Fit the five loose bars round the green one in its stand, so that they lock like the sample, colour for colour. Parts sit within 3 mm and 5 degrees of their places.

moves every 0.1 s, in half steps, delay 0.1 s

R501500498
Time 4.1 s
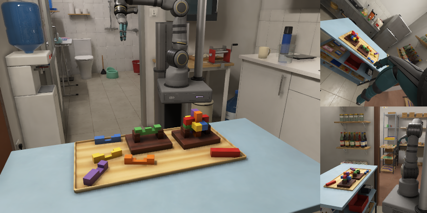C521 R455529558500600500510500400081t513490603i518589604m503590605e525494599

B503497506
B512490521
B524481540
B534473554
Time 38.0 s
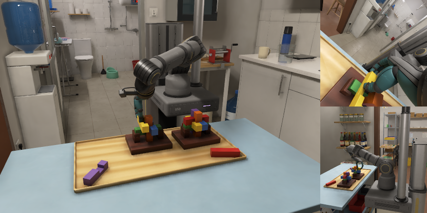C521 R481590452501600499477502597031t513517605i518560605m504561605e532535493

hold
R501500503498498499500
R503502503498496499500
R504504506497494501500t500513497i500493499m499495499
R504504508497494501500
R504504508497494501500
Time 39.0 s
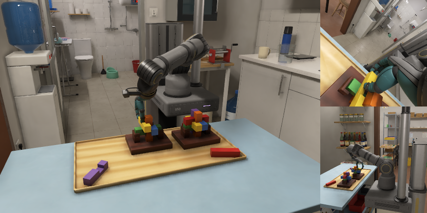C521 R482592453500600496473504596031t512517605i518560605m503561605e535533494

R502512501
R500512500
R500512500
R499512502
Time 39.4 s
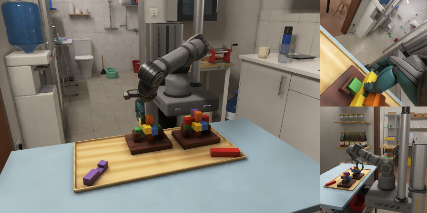C521 R482594453500600496472504596031t512517605i518560605m503561605e536533494

R499510502
hold
hold
hold
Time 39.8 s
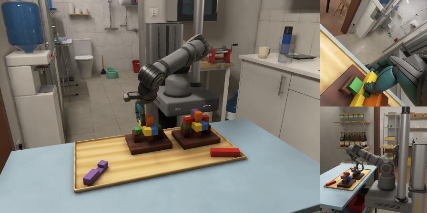C521 R482595453500600496472504596031t512517605i518560605m503561605e536534494

Rt500509498i500494499m500496499
R500500500499500502500t500503500i500498500m500499500
Rt500499500i500501500m500501500
R500500500500500500500t500499500i500502500
R500500500501500498500t500498500i500502500m500502500
R500498500t500498500i500502500m500503500
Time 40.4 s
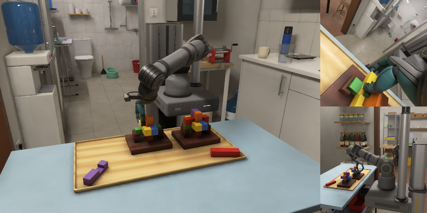C521 R482595453499600496472504596034t513515605i518562606m503562605e537533494

R500490500t500494500i500506500m500506500
R500480500t500495500
R500468500t500497500m501503500
R499460502
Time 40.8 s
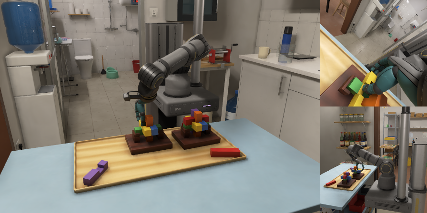C521 R482594453500600496472504596043t513511605i518567606m503567606e536533494

R499462502
R499470502
R500482500
hold
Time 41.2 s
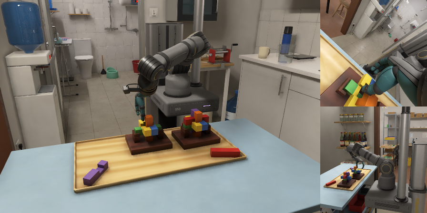C521 R482588454500600496472504596045t513510605i518568605m504568606e536531495

hold
hold
hold
R492498487499492504500t500499500i500501500m500501500
R484496472497484510500
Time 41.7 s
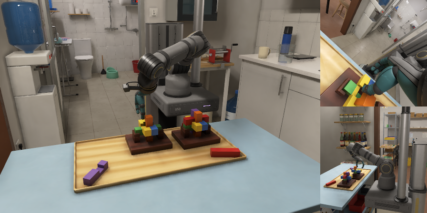C521 R482587454500600496472504596045t513510605i518568605m504568606e536530495

R470496448494468517500
R458496428493454523500
R446502407486440529500
R438510394481432532500e504536487
